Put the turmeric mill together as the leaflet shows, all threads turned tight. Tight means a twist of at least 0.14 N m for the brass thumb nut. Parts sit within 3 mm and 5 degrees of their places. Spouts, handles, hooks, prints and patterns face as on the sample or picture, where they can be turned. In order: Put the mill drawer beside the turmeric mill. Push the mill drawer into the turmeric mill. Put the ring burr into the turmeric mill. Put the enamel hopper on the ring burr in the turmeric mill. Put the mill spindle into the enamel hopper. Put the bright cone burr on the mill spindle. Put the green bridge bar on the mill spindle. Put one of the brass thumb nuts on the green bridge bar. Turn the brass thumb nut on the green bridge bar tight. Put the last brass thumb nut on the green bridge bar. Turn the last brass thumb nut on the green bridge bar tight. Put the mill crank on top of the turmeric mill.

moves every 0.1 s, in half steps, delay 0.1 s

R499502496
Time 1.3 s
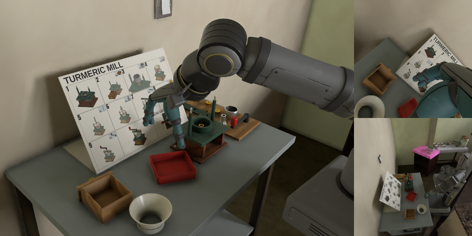C530 R496581382500600500434500575081t513490603i518589604m503590605e590560362

B505502506
B517506520
B531511535
R494504500 B539514543
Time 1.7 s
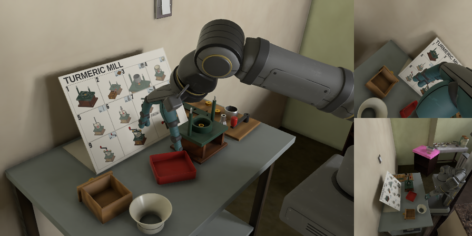C530 R490581378500600500430500571081t513490603i518589604m503590605e585560364

B537513540
B525509527
hold
hold
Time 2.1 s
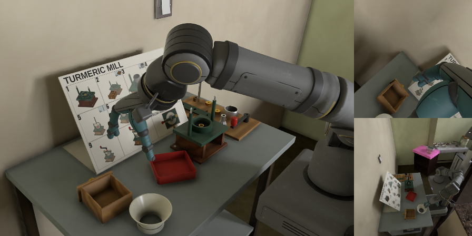C530 R481581371500600500424500565081t513490603i518589604m503590605e578559365

hold
hold
hold
hold
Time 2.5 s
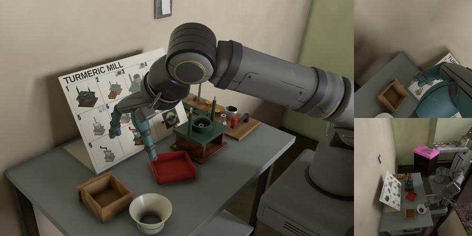C530 R482581371500600500424500565081t513490603i518589604m503590605e578559365

hold
Ri500501500
Rt500495498i500506497m500503498
Rt499488494i500513493m500510495
Rt500483489i500518488m500515491
Rt500484488i500517487m500516489
Ri500511490m500512490
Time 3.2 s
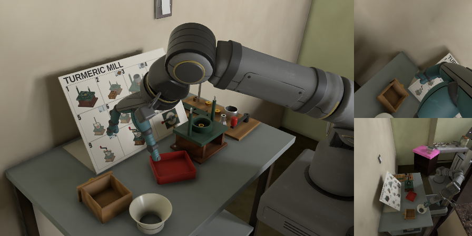C530 R482581371500600500424500565081t512476596i518602597m503601599e578559365

Rt500495495
hold
hold
R492516509500488500500
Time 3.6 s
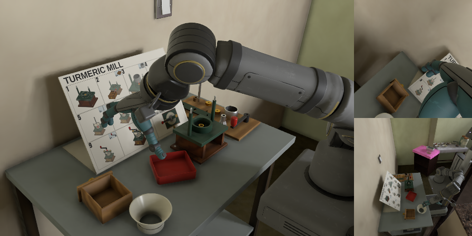C530 R482581371500600500424500565081t512469589i518610590m503610591e578559365

R483530525501476502500
R476546538501464502500
R472552546502458503500t500502502i500497502m500497502
R468556551502454503500t500508507i500495505m500492507
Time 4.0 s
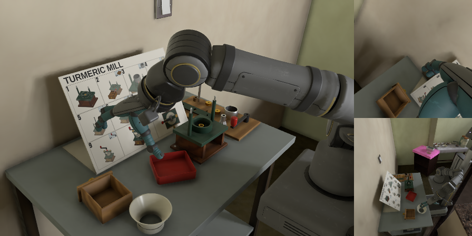C530 R479586376500600500416500554081t512469589i518610590m503610591e579558365

R468560554502452503500t500509507i500495504m500493506
R468560554501450502500t500503502i500495504
R468560551500450503500i500494504m500496503
R468560554500452503500t500499499
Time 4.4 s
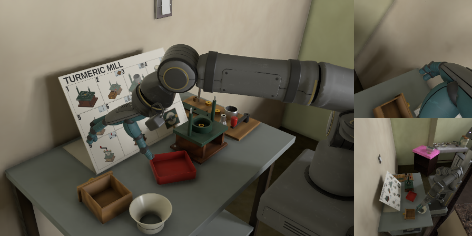C530 R473597386499600500403499526081t513475594i518603595m503603597e578552371

R468560554501452504500t500501501
R468558554501452504500t500502502
R468558554501450504500t500503502
R469558553501450504500i500497501m500498500
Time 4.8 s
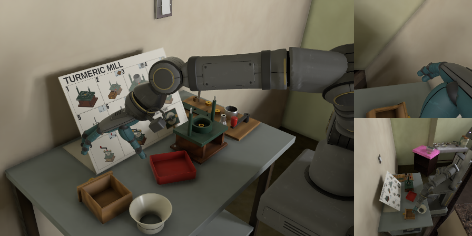C530 R468605394497600500400497502081t513477596i518600597m503601599e574549379

R469556553501450504500t500509504i500492504m500496501e439514565
R468558551501452504500t500501500i500499500m500499500e433532554
R466560552500450503500t500499500i500503499m500502500e427550546
R466560552500450503500e424562546
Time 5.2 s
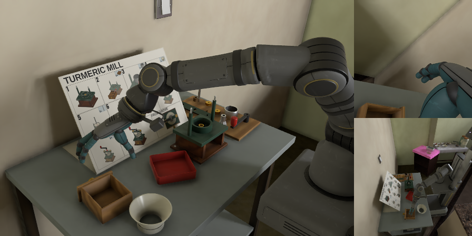C530 R462616404496600499404496472081t513481598i518598598m503599599e562552390

R469562553500450503500e424576549
R471564551498450504500e428586553
R473566547498452504500e431590565
R475564541498456504500
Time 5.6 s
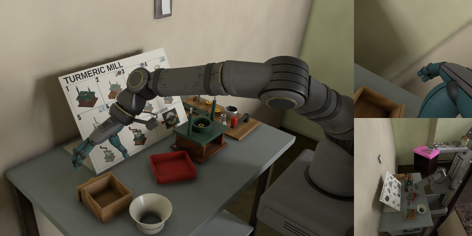C530 R457626413495600497416494446081t513479597i518600598m503601599e550564398

R483558530500462503500
R489540518498474501500
R496522508500486500500
hold
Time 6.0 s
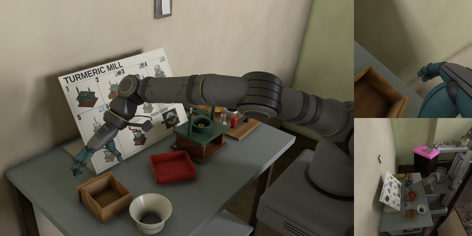C530 R454633417495600495426493433081t513479597i518600598m503601599e545573406

hold
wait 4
R502502493
hold
hold
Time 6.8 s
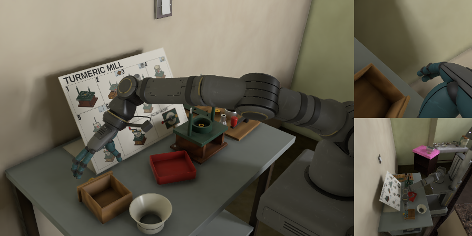C530 R455634417495600495427493432081t513479597i518600598m503601599e545573406

hold
hold
R502516496
R502534496
R502548496
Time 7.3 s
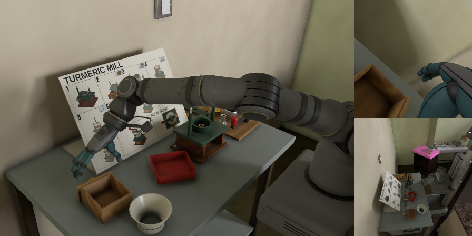C530 R455634417495600495427493432081t513479597i518600598m503601599e545574406

R502550496
R503548498
R503544498t500502501i500497502m500497502
R500540497t500505503i500494504m500494504
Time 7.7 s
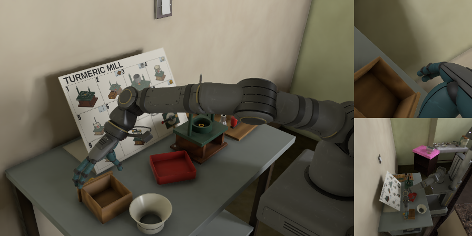C530 R455643417495600495427493432081t513479597i518600598m503601599e543577406

R500536497
R500526497i500494504m500494503
Ri500493504m500494503
Ri500492503m500494502
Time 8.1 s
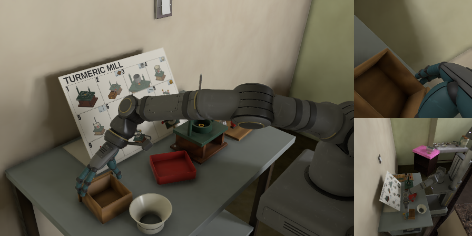C530 R455648417495600495427493432081t513484600i518594602m503594603e543580406

Rt500503501i500497501m500495501
Rt500506503m500495501
Rt500504502m500495500
Rt500506502i500495502m500497501
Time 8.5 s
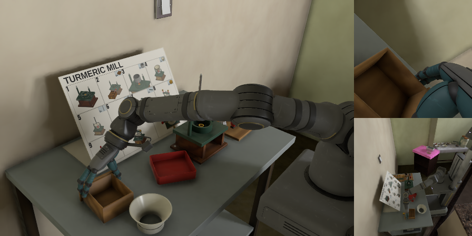C530 R455648417495600495427493432081t513485601i518591603m503589605e543580406

Rt500519504i500486504m500492501
Rt501532503i499478504m500487501
Rt501534503i499476504m500485501
Ri499476504
Rt500530502i500475504m500483501
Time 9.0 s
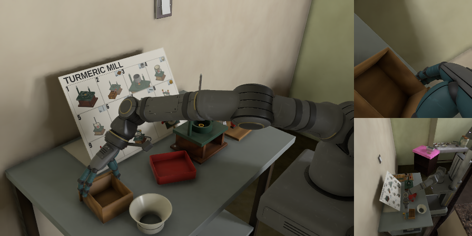C530 R455648417495600495427493432081t513490603i517591603m503589605e543580406

hold
hold
R503484498500506500500
R504466502500514500500
R509448508501526502500
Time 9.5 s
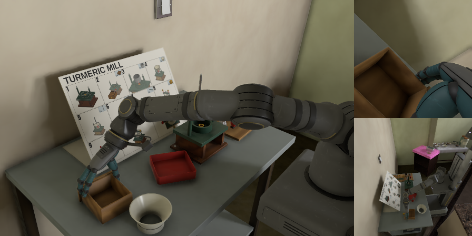C530 R455648417495600495426493433081t513490603i518592603m503590605e543579406

R513440518501538502500t499529502i499473505m501482501
R522440523500546500500
R529446529500548500500
R537454533500550500500
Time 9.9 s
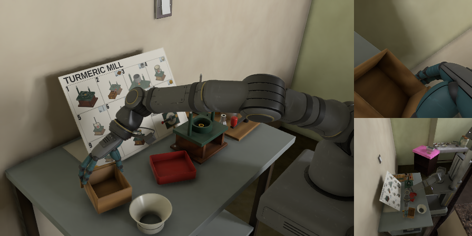C530 R457639420494600497415493447081t514490603i518592603m503590605e546571401

R542462534500550500500
R549468533500550500500
R553472531500550500500
R557478527500550500500t498529502
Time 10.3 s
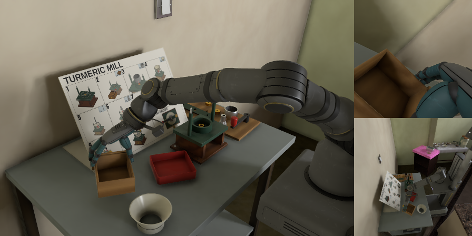C530 R463633425493600498404493473081t514490603i518592603m503590605e553561394

R561482522500550500500
R565486517500550500500
R562490514500548500500e543468471
R545494507500536500500e530478483
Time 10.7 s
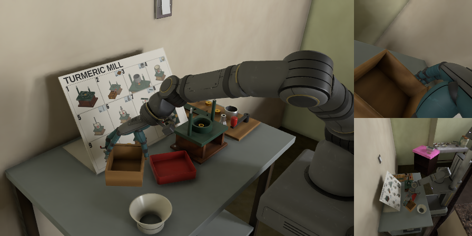C530 R474629430492600500400492505081t513490603i518592603m504590605e563553386

hold
Rt498528502i499472505
R503500498
hold
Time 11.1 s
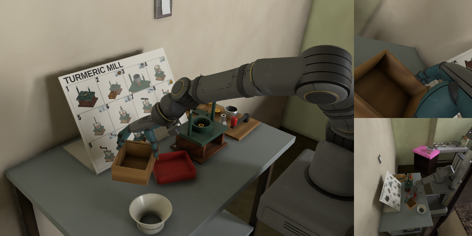C530 R478629431492600501402492517081t512490603i518592603m504590605e565552384

hold
R508490501500514500500
R518482507500530500500
R526472511500542500500t500527502i499471504m501481501
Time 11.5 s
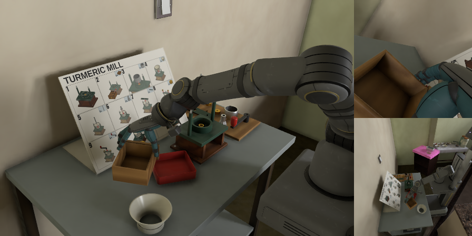C530 R478628432493600501402493518081t512490603i518592603m504590605e566551384

R531470512500546500500
R532468513502548499500
R532466513500550500500
R533466511500550500500
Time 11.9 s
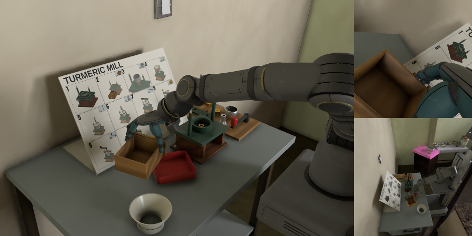C530 R483624434493600503409493542081t512490603i519591603m504590605e570553377

R534464510500550500500
R537464510500550500500
R537462510500552500500
R538462512500552500500
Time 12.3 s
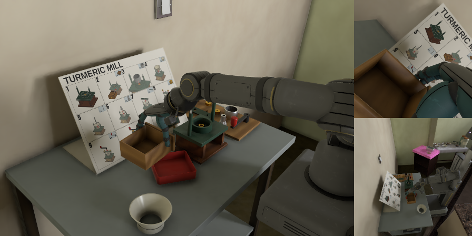C530 R489619437495600504424493565081t512490603i519591603m504590605e572561368

R541462512500550500500t501527502i498471504m500481501
R544462512500550500500e497530485
R548462514500550500500e497516492
R552460516502550499500e500500500
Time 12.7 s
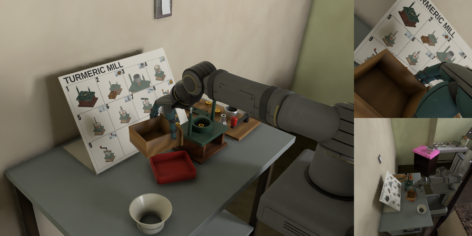C530 R495612439496600505446493584081t513490603i518591603m504590605e573568363

R556460518502550499500e500496503
R561460522502550499500e498496504
R568460525500550500500e500486507
R576462529500550500500e499488506
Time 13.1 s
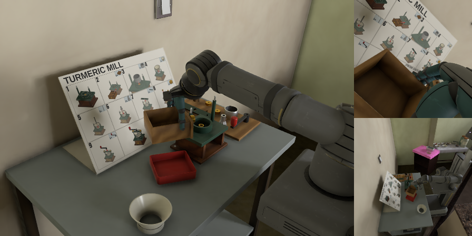C530 R504606443498600507472493596081t514490603i518591603m504590605e574569361

R585464532500550500500t499526502i499470504
R595472532502550499500e501490504
R604482533502550499500e505486504
R611496530502550499500
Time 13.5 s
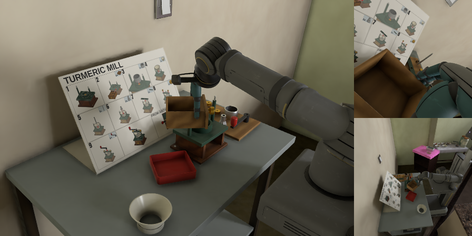C530 R520600449500600507503493600081t514490603i518591603m504590605e576567361

R613512526500550500500e507494500
R610536518500550500500e506498498
R606556512499550498500e507494500
R595580504499548498500t498525502e500500500
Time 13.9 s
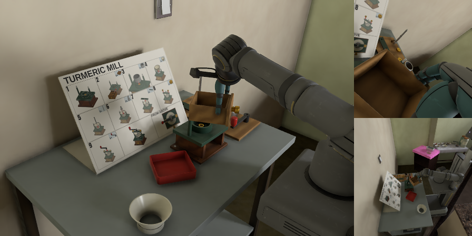C530 R538602453501600507531493595081t514490603i518591603m504590605e579567360

R582600500500548497500e494498505
R565616494502548499500e480504510
R551628492502548499500e465508516
R537632493500544500500e451504528
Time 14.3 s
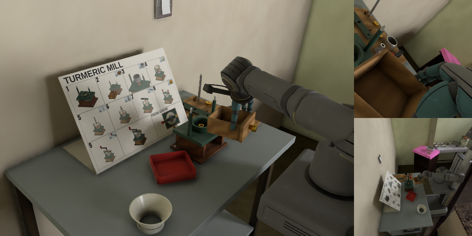C530 R550616454504600506553493585081t514490603i518591603m504590605e579568359

R525630494500540500500e440510534
R515610494500532500500
R510586493500524500500
R505552494500514500500
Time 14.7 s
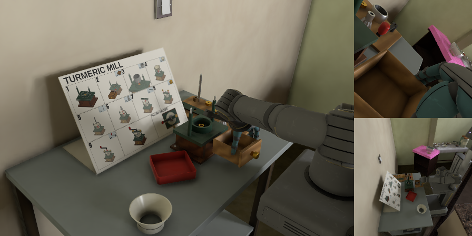C530 R555637453506600505571492570081t514490603i518591603m504590605e572570363

hold
hold
Rt497524502i498469504
hold
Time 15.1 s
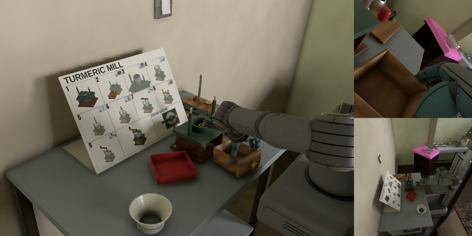C530 R555644453506600505575492565081t514490603i518591603m504590605e568572364

hold
hold
R499498498501500502500
R498498497
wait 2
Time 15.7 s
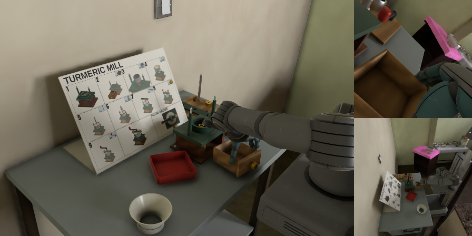C530 R555644453505600505575493565081t513490603i518591603m504590605e568572364

R500498497
hold
R500498497
Ri499468504m501481501
R496498498504502502500
R490498503508504504500e489500508
R483498507509504506500e485496513
R483500510e480490520
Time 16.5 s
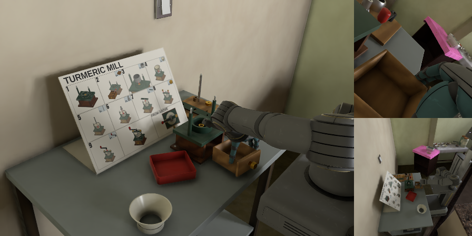C530 R554644454504600507576492564081t512490603i518591603m504590605e568572364

R484502509505502504500e479490523
R488506507
R488506507
R487504509
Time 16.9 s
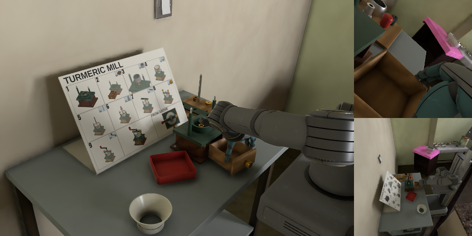C530 R552644455503600509577492563081t512490603i518591603m504590605e567571366

R484500509
R482500503500498500500
R484498505500494500500
R485498513500486500500
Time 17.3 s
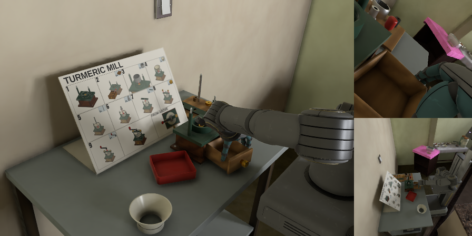C530 R549645457503600510577492564081t512490603i518591603m504590605e564572368

R483498527500478500500t499524503i499467504
R483500537500476500500
R478500538501478502500
R477500532
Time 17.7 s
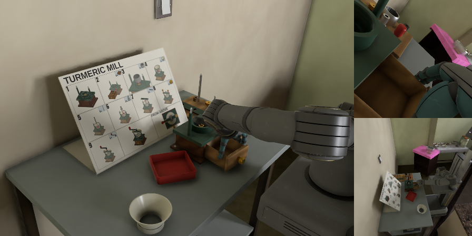C530 R546645462502600509570492571081t512488602i518590604m504589606e562571370

R476500525t500525503i498470503m500483500
R475500521
R479500515
hold
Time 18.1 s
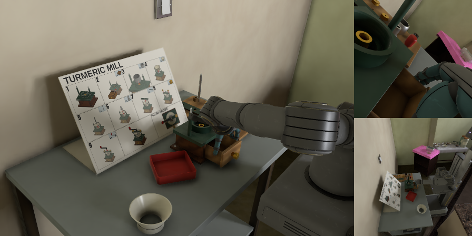C530 R542645467501600510566492575081t512487602i517589604m503588606e559572374

R494500502
hold
R499500498502500499500
R500500497
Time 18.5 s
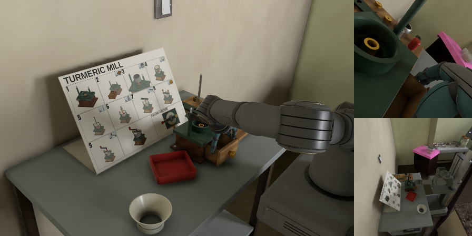C530 R541645468501600510566492575081t512487602i517589604m503588606e558572374

hold
hold
hold
R500500497500500500500t500513503i500485503m501492501
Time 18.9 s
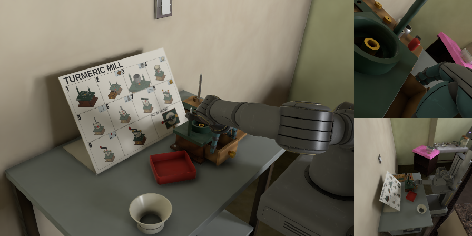C530 R541645468501599510566492575081t513487602i517589604m503588606e558572374

R500498497t499500500i500499500m500500501
Rt500499500i500501500m500501500
Rt500499499i500501499m500501499
Rt500499500i500501499m500502498
Rt500499500i500502498m500502498
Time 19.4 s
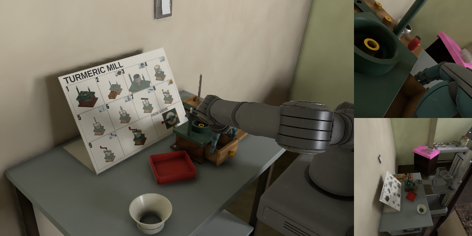C530 R541645468501600510566492575081t513483601i517591603m503591605e558572374

Rt500494497i500512492m500508495
Rt500492495i500514489m500509495
Rt498495496i500511491m500506496
Rt499500499i501502497
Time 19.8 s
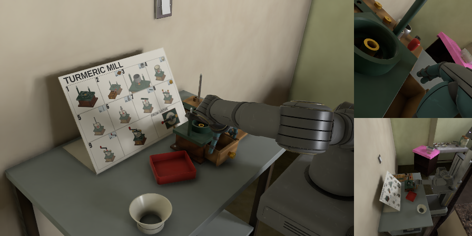C530 R541645468501600510566492575081t512477598i517601597m503598600e558572374

Rt501502501i501498502
R504492492i500496504m500501500
R513476483497500500500t501501500
R522468466494500499500i500498501
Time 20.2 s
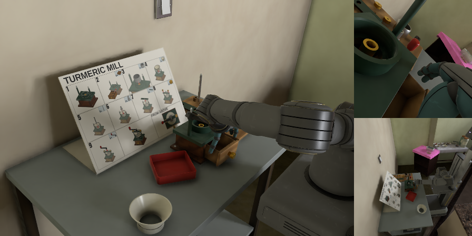C530 R542643467501600510566492575081t513479598i518600598m503600599e559571374

R528472444491500502500
R530488426491500502500t500505503i500492505m500494504
R528512413488500501500t500510506i500488507m500488506
R522532415490500500500t500511506i500486506m500487505
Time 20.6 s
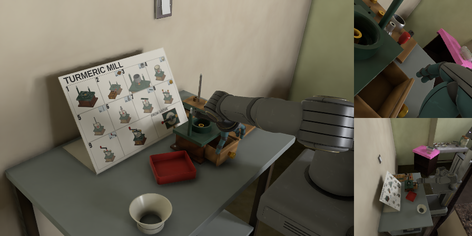C530 R546641457500600505566497575081t513483600i518594602m503595603e567567368

R515542429490500500500i500492503m500488503
R504540455t500506502m500496501
R489532486t500504501i500497500m500496500
R474522509
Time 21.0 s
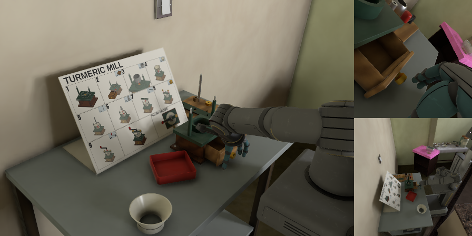C530 R547647448500600501566500575080t513492604i518585605m503585605e571567365

R462512526t500503500
R456504535t500505501i500498500
R454502539t500502500i501499500
R459502535
